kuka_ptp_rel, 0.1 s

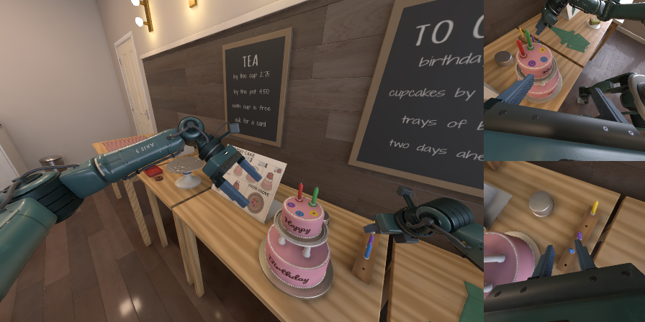R joints 42 51 -32 98 -129 75 20, 580 -332 165, 58 7 -81, 13 -99 0, 39. L joints 89 42 -72 91 -52 73 -50, 471 61 346, -12 -76 -64, -99 16 0, 110. Torso joints 392. Base. Camera 120 17 575, 90 17 -40, 19 -98 0

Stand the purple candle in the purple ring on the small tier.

R: PTP_REL {A1 -0.85, A2 0.43, A3 0.32, A4 -1.65, A5 0.53, A6 -1.72, A7 -0.97}
